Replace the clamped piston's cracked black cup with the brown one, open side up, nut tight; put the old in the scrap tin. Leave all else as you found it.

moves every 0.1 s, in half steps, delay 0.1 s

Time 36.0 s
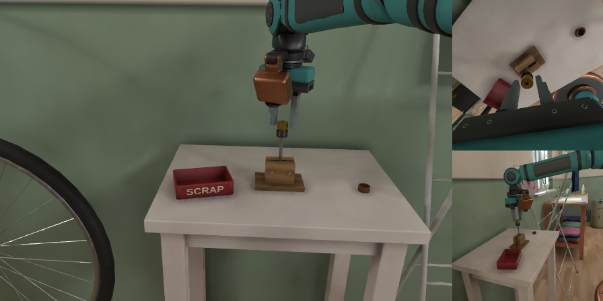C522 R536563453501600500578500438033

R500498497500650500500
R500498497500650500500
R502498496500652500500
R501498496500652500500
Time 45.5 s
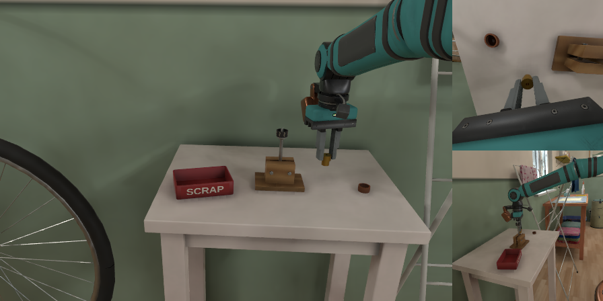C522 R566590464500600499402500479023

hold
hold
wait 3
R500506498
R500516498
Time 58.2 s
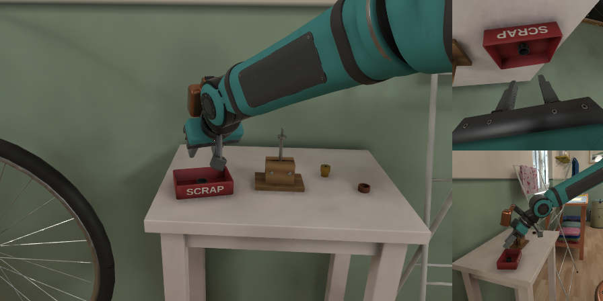C522 R492574450474570566407500464052

R578386493
R597404492
R618430490
R630454490
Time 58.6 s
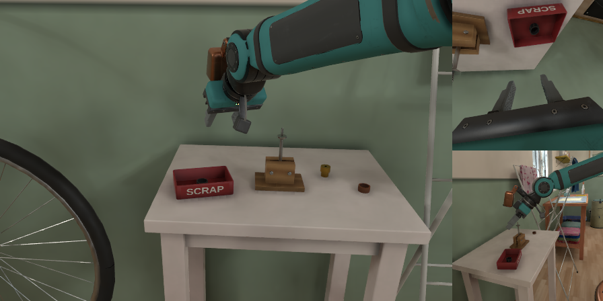C522 R503559449474570566407500464052

R637480491500504500500
R641500490500508500500
R641516490498516499500
R640530490498522499500
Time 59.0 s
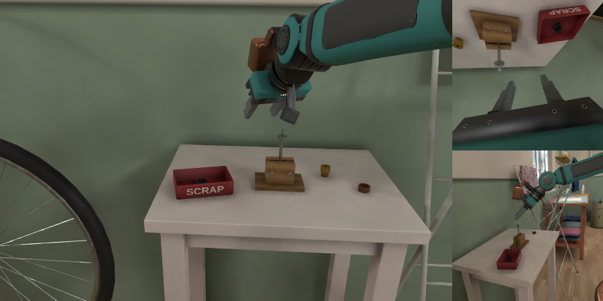C522 R528556448476571567406499467052

R637540491496528499500
R633548490496530499500
R631554490499532498500
R629560491499532498500
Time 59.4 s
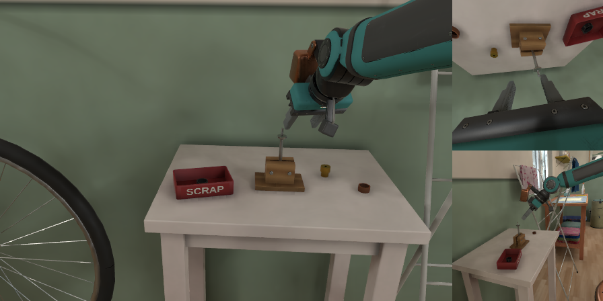C522 R547562447485572568402499479052

R626566491500532498500
R622572491500532498500
R619578492502530498500
R615580493502528498500
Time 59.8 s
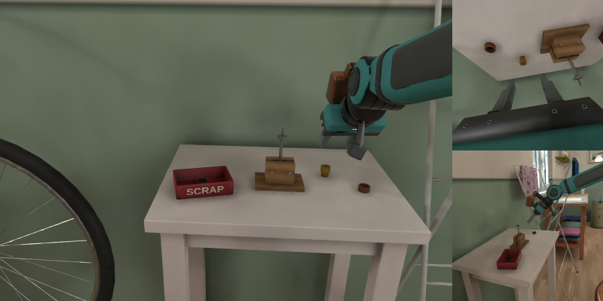C522 R569574446498572570400499498052

R598578494502522498500
R580572492
R554556495502508500500
R532540496500504500500
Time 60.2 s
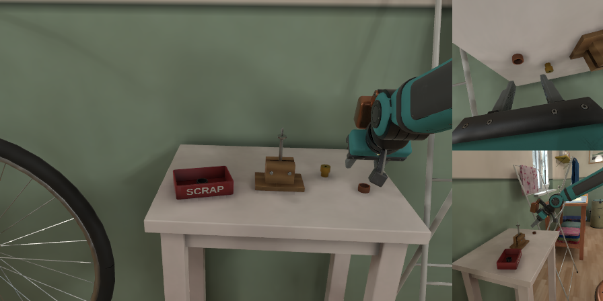C522 R582585445505571570400500507052

R514520497
hold
R502502498
hold
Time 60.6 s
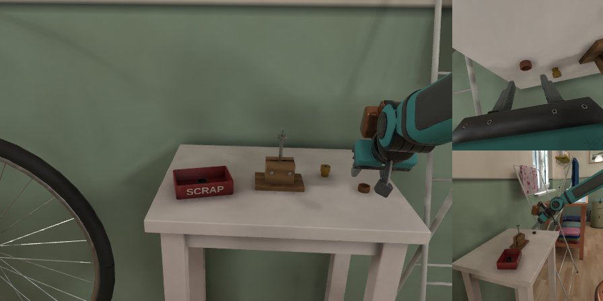C522 R585589445506571570400499509052

hold
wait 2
R498508504
R497518510
R497530514
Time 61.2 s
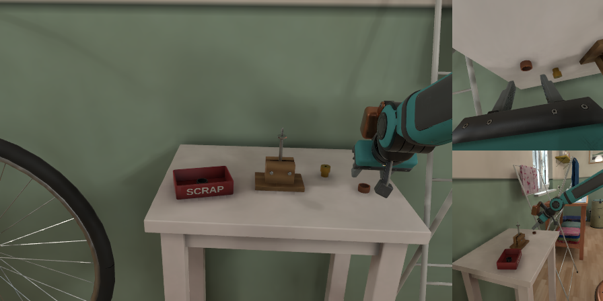C522 R585589445506571570400500509052

R497534512
R499534508
R498532504
R500522502
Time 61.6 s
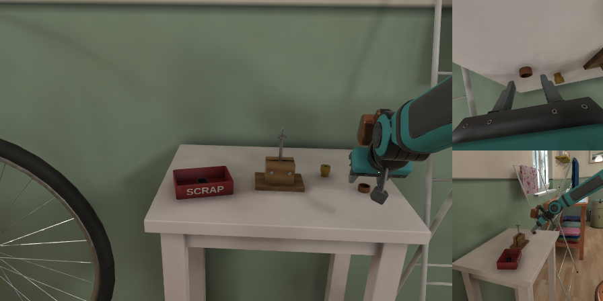C522 R584595447506571570400500509052

hold
R500502498
hold
R500498498500500500468
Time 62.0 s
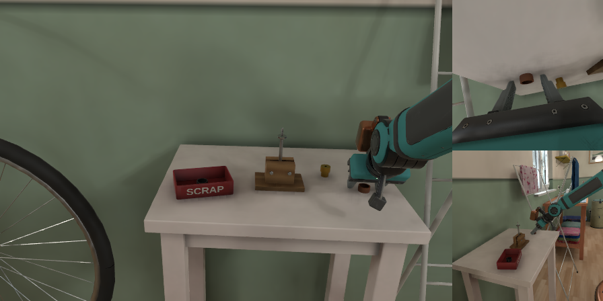C522 R584598448506571570400500509052

hold
hold
hold
hold
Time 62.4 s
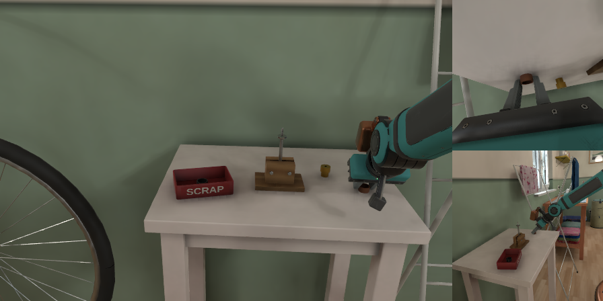C522 R584598448506571570400500509023

hold
R500476498
R498450498
R490416499500496500500
R478392500500492500500
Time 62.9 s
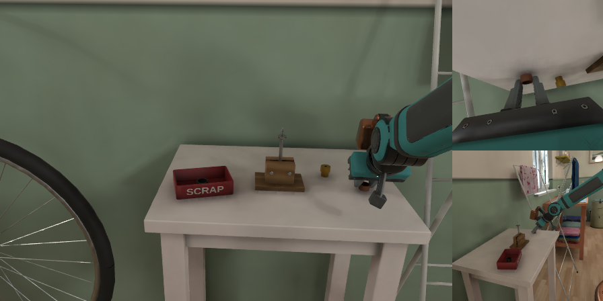C522 R584594448506571570400500509022

R462382503500488500500
R444378508500484500500
R426386510500482500500
R412398513500480500500
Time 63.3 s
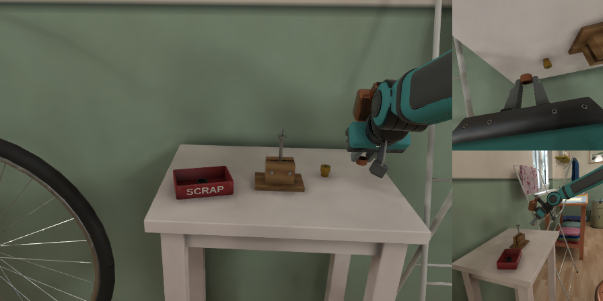C522 R578576449501571570400500502022

R396412513500480500500
R388424514500480500500
R379438516502480500500
R374450517502480500500
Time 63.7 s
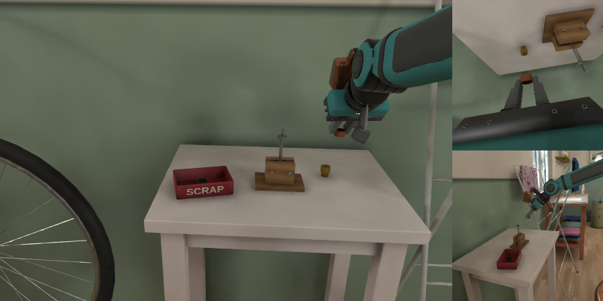C522 R562562451494572569400500491022

R372466517502482502500
R377480517502484502500
R401502513
R430516508
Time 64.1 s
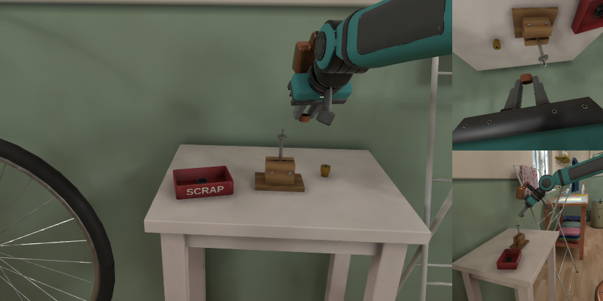C522 R544557454488571569401500483022

R461516503
R484510499
hold
hold
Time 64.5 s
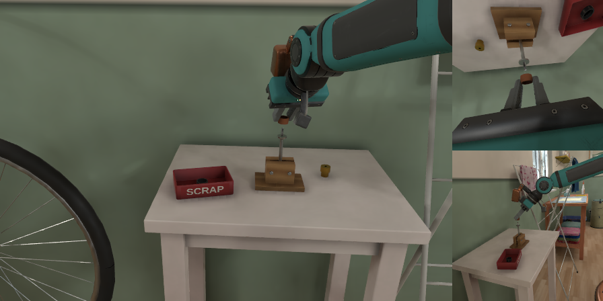C522 R535560455486571569402500481022

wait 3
R500498498
R500500498
R500504498
R502508498
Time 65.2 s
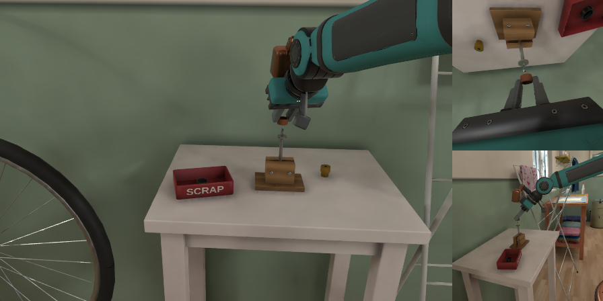C522 R535560455486571569402500480022

R502510498
R501510496
R501510496
R501510496
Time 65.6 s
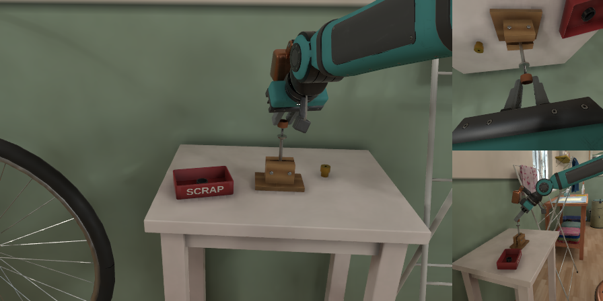C522 R535562455486571569402500480022

R500510498
R500512498
R500512498
R500512498
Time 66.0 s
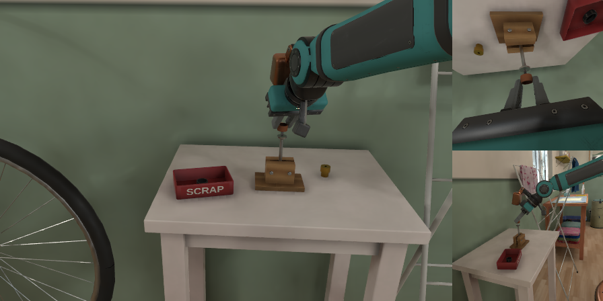C522 R535564455486571569402500480022

R500512498
R500510498
R501510496
hold
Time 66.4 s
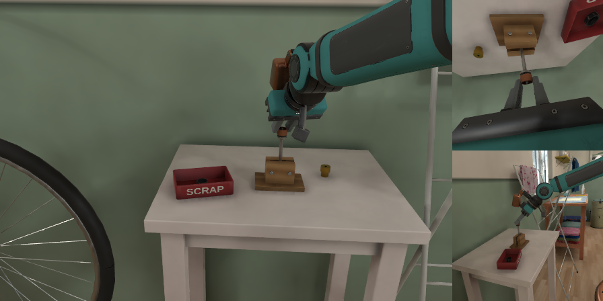C522 R535566455486571569402500480022

hold
R500500498
hold
hold
R500498498
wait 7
R500496498500500500525
hold
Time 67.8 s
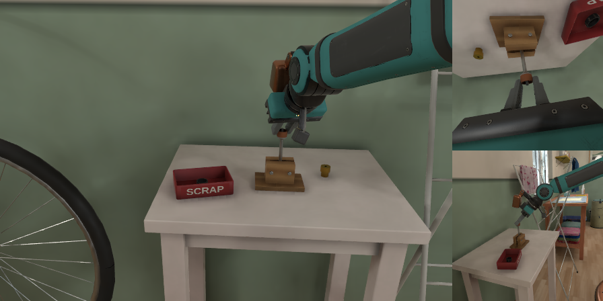C522 R535567455486571569402500480022

hold
hold
hold
hold
R502480490
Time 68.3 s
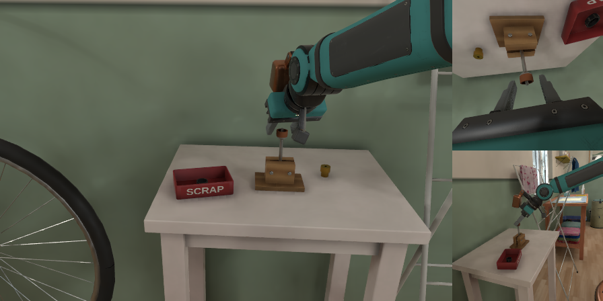C522 R535567455486571569402500480047

R505462483498500500500
R513438476490500498500
R522430474478500496500
R534438482467500493500
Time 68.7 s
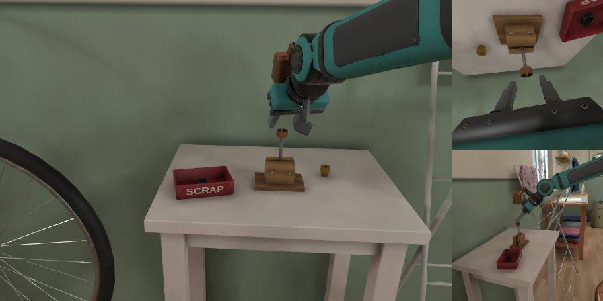C522 R536561453486573567402500480047

R544456493457500491500
R552478504453500491500
R555498513451500490500
R554510517451500490500
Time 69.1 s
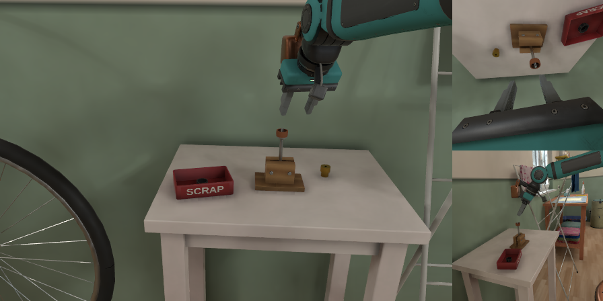C522 R544555453490588546402500480047

R553520521451500490500
R549528522449500490500
R549534522451500490500
R548544524451500488500
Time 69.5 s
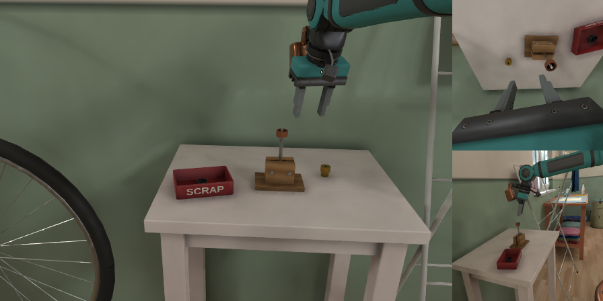C522 R551559456495597524402500480047

R554556527455500489500
R559576532469500492500
R561596533482500496500
R552606527
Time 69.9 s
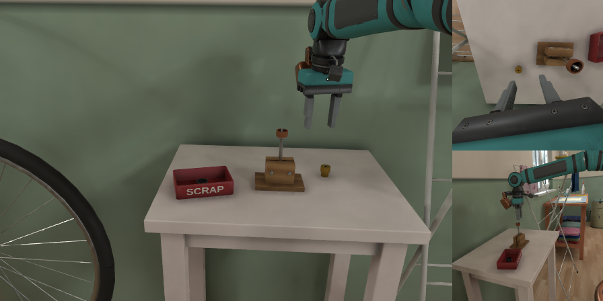C522 R561571462500600501402500480047

R541606520
R524590513
R513566507
R506538501
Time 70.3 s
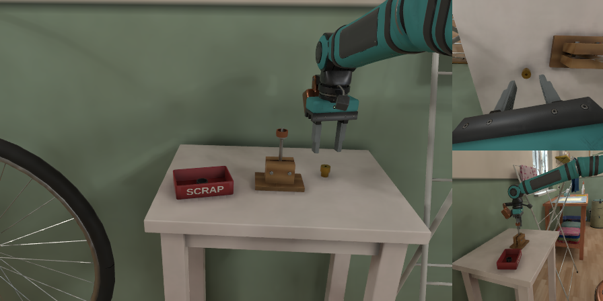C522 R566586464500600500402500480047

hold
hold
hold
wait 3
R500512498
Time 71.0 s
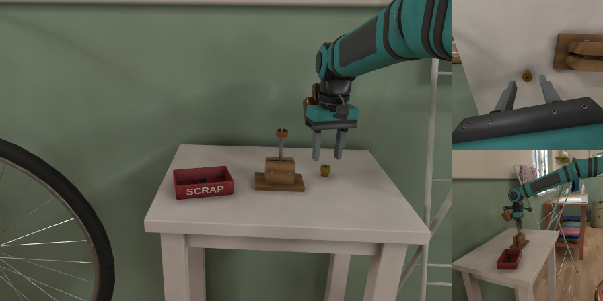C522 R566589465500600500402500480047

R500528498
R502542498
R502542498
R503530496
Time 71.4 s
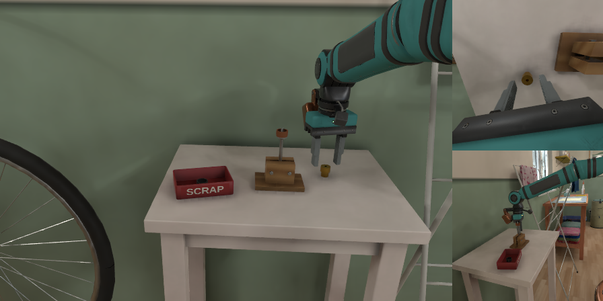C522 R566593465500600500402500480047

hold
hold
hold
R500498498500500500460
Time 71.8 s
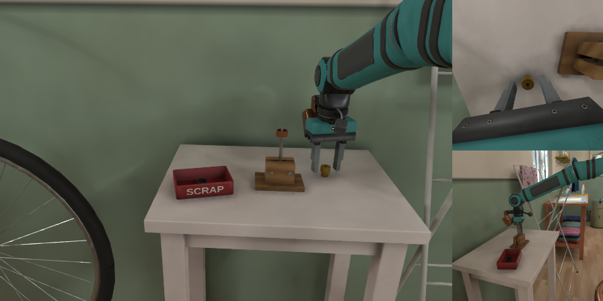C522 R566596465500600500402500480047

R500498498500500500460
R500498498500500500463
hold
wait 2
R500474498500496500500
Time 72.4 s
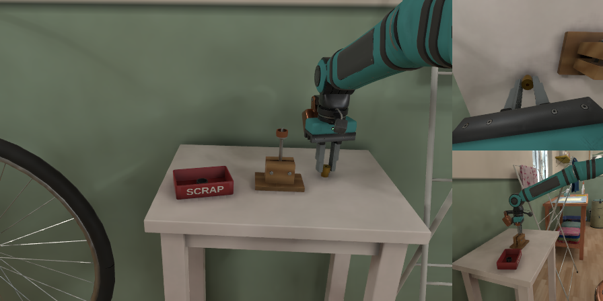C522 R566596465500600500402500480023

R498452498500486500500
R496424497500454500500
R493410494500418500500
R488408492500390500500
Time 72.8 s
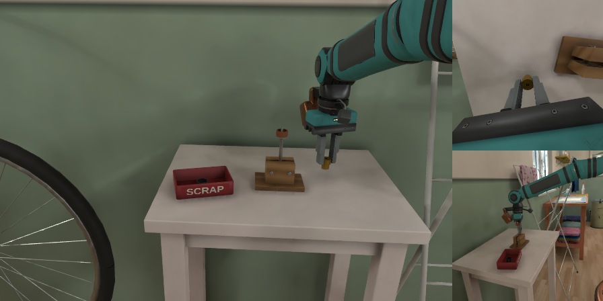C522 R566589465500600500405500468023

R484414491500374500500
R480424490500368500500
R478428488500366500500
R472432486500366500500
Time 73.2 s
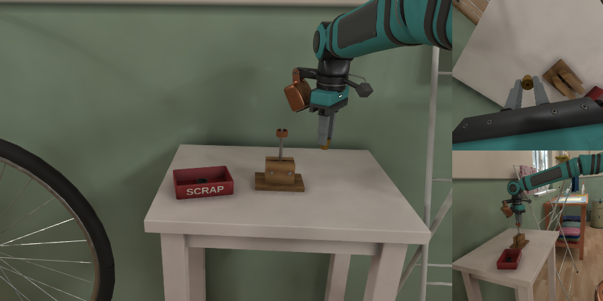C522 R563575463500600500455500411023

R468432485500366500500
R461438482498364501500
R460442482498364500500
R454446480498364500500
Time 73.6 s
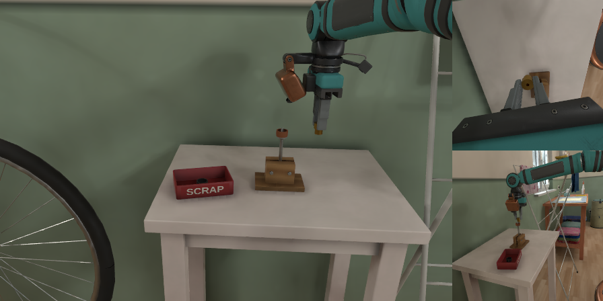C522 R557565461500600500528500404023

R450450477500366500500
R446454475500366500500
R442460473500366500500
R431468471500370500500
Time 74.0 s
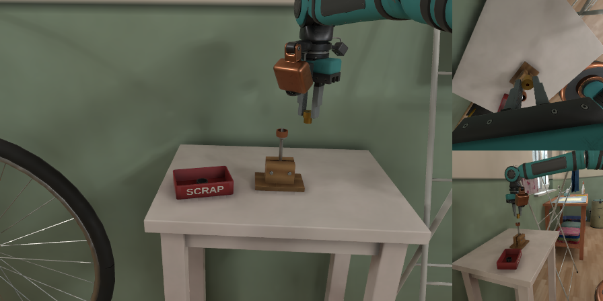C522 R550559458500600500580500440023

R425478469500382500500
R431496471500412500500
R449512478500446500500
R471516486
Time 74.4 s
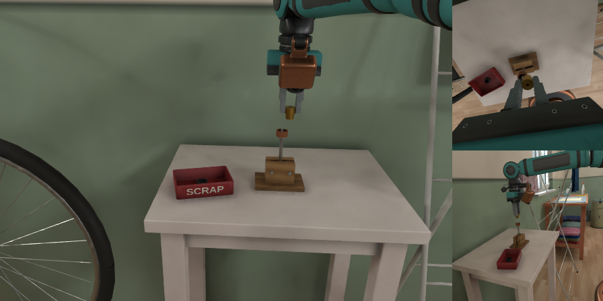C522 R537557454501600500600499500022

hold
hold
hold
hold
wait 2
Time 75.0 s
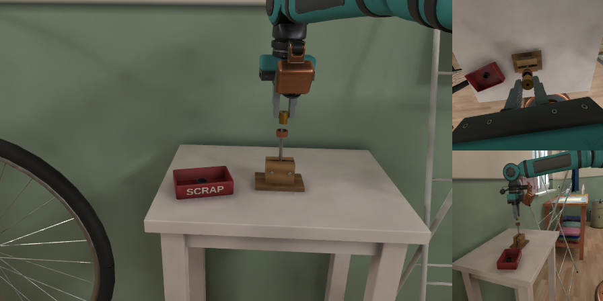C522 R536558453500600500600500504022

R500498498
R500502498
R500506496
R500508496
R500510496
R500510498
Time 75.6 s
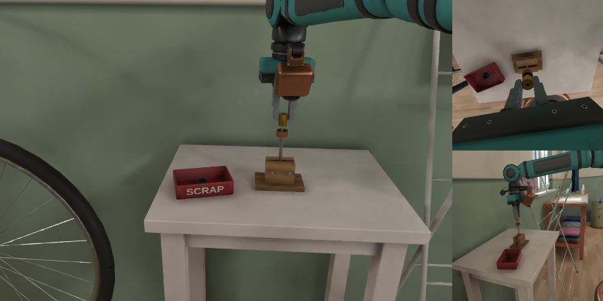C522 R536560453500600500600500504022

R502512498
R502512498
R502512498
R500512498
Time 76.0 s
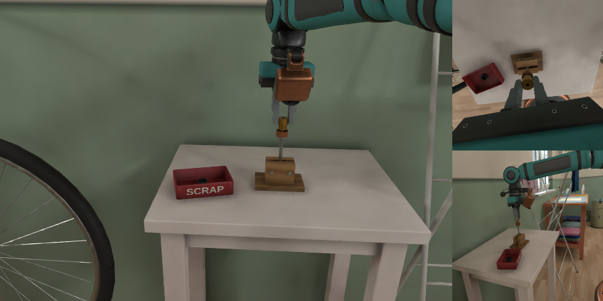C522 R536562453500600500600500504022

R500512498
R500508496
hold
R500500496500500500500
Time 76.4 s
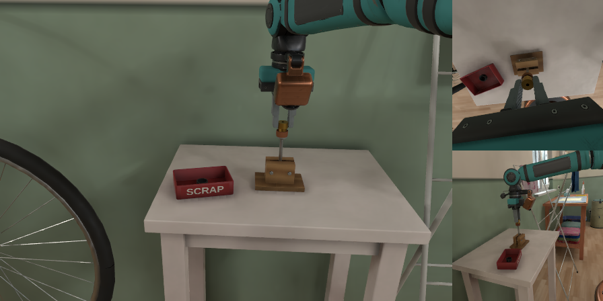C522 R536564453500600500600500504022

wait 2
R500500498500530500500
R500500498500564500500
R500500498500602500500
R500500498500628502500
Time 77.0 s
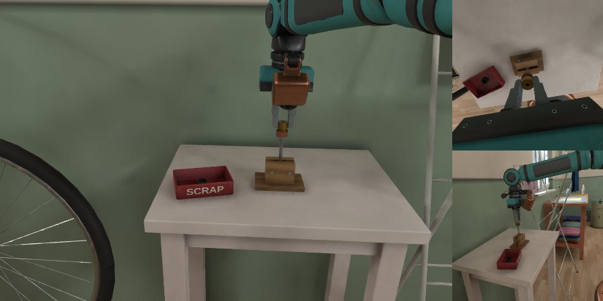C522 R536564453500600500600500491022

R501500498500642502500
R501500497501650502500
R501500497501652502500
R500500497501652501500
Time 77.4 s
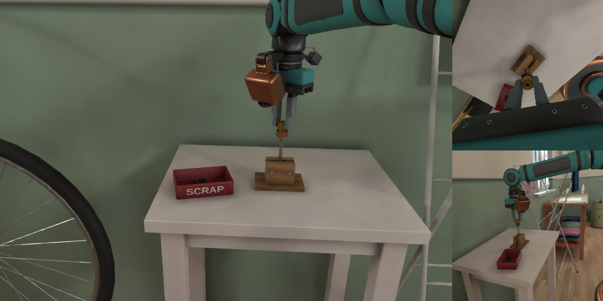C522 R536564453500600500569500428022

R502500497502652501500
R501500496502652501500
R501500496502652500500
R502500496502652500500
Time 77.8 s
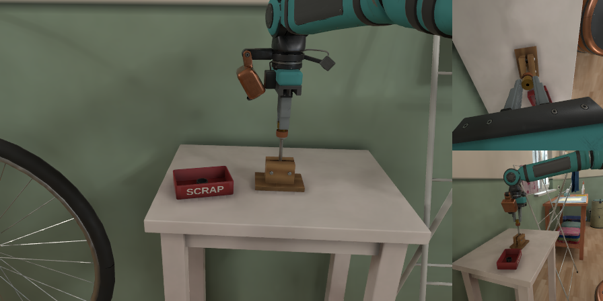C522 R536564453500600500482500402022

R501500496502652499500
R501500497502652499500
R502500496502654499500
R501500496501654498500
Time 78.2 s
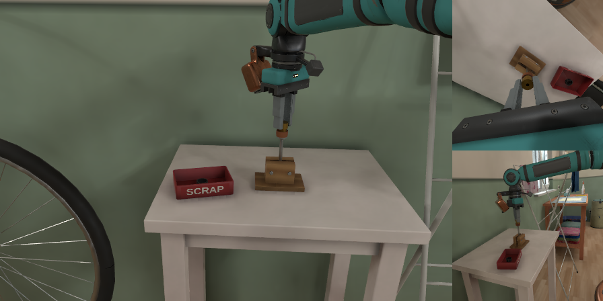C522 R536564453500600500421500438022

R502500496501652498500
R501500496500652498500
R500498496500652498500
R501498496500652498500
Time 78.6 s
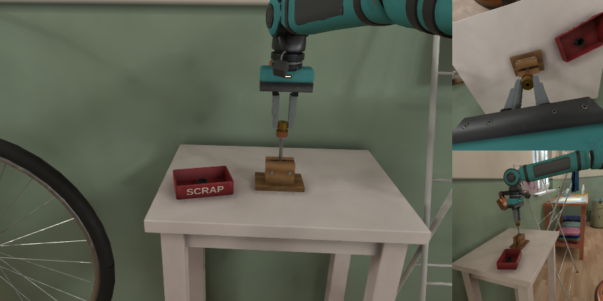C522 R536564453500600500401500517022

R500498496499652498500
R501498494499652498500
R501498496500652500500
R500498496500652500500
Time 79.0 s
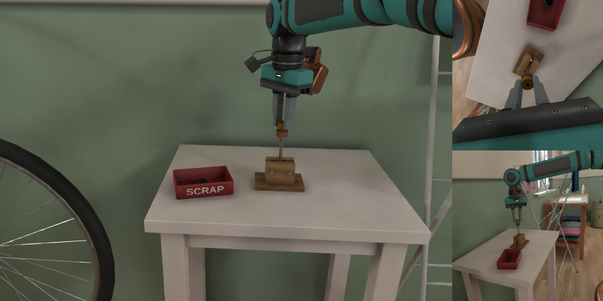C522 R536564453500600500446500584022

R500498496498652499500
R501498496498652500500
R500498496500652500500
R501498496500650500500
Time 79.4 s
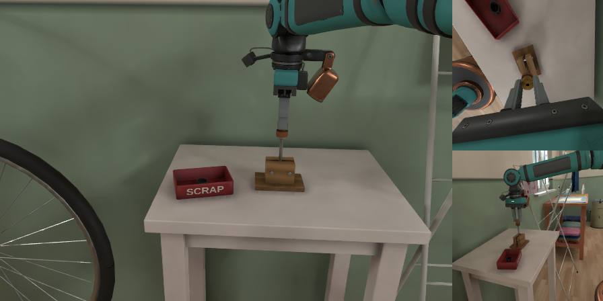C522 R536564453500600500536500593022

R500498496500636500500
R500498497500616500500
R500498497500578500500
R500498496500542500511
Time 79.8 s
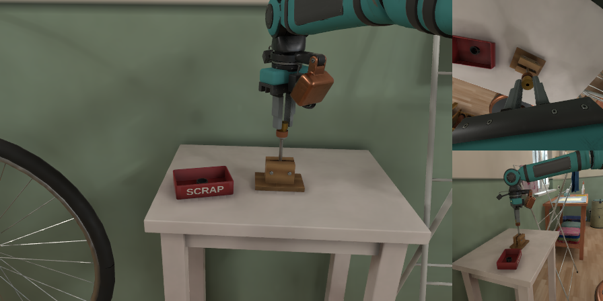C522 R536564453500600500586500551022

hold
hold
hold
hold
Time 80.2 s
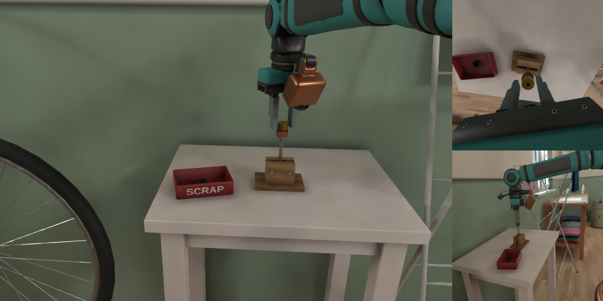C522 R536564453500600500594500534033

hold
R501498498500470500500
R501498498500436500500
R501498498500398500500
R501496498500374500500
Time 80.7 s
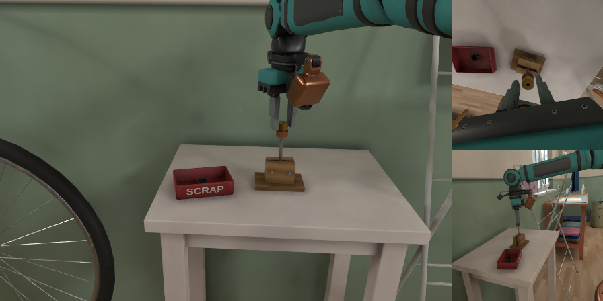C522 R536565453500600500586500551033

R501496498500358500500
R500496497500352500500
R501498497500350500500
R501498497500350500500
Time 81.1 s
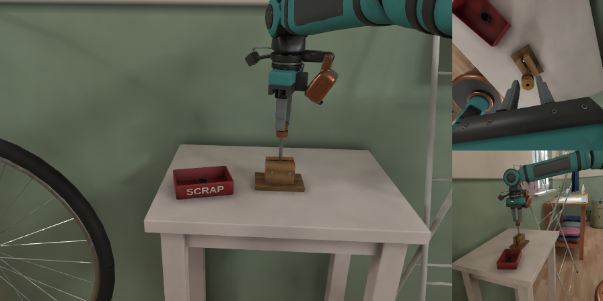C522 R536564453500600500516500599033

R502498498500348500500
R502496498500348500500
R501496496500348500500
R502496496500350500500
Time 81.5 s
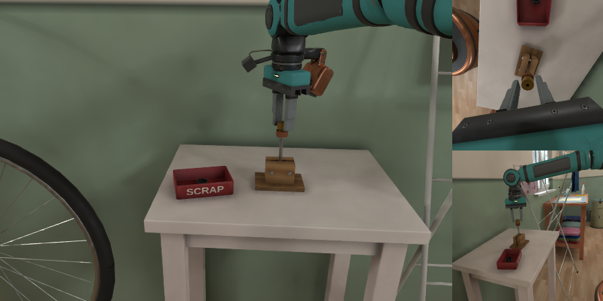C522 R536565453500600500437501578033

R500498497500350500500
R500498497500350500500
R501498497500348500500
R501496498500348500500
